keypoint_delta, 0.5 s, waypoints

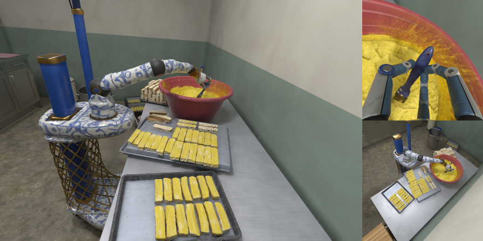R 242 406 1393, 64 57 51, 57 8 -82, 16, tips 0 -26 147, 7 8 142, -7 9 142. Base. Camera 1489, 3 47 88, 100 -7 0

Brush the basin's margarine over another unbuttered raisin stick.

R519396404502515480483513505t500536478i500479494m500478493 B500500500
